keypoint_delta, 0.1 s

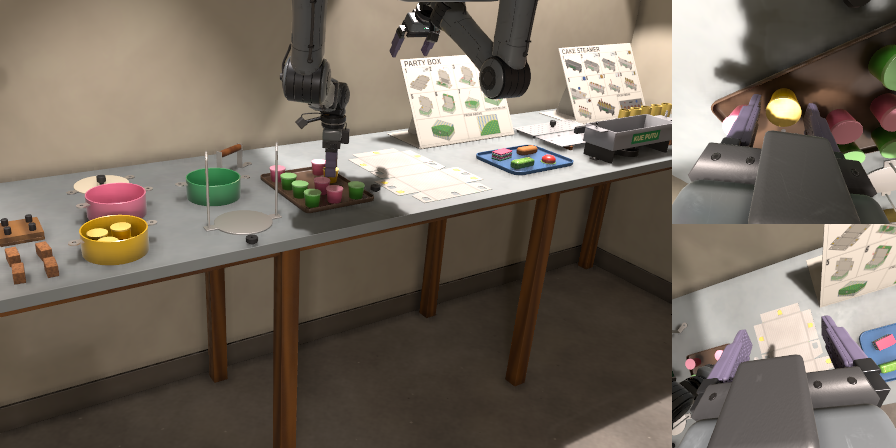R 227 331 2000, -23 83 51, 91 0 41, 94. L 12 628 1790, 0 100 0, -6 0 -100, 58. Base. Camera 1469, 2 41 91, 100 -4 0

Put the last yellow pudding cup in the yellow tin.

R500500500 L500500500502500518500500482 B500500500
